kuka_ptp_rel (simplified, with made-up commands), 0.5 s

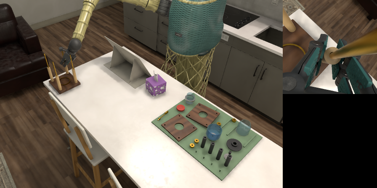R joints 120 49 28 86 76 63 -67, 828 -633 136, 17 -55 -82, -96 -29 0, 19. Torso joints 764. Base. Camera 1738 780 1250, -59 -44 -67, -60 80 1

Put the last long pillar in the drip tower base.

PTP_REL {A1 -0.99, A2 -0.30, A3 -0.13, A4 -0.28, A5 -0.36, A6 -0.73, A7 0.76}
GRIP(0.0)
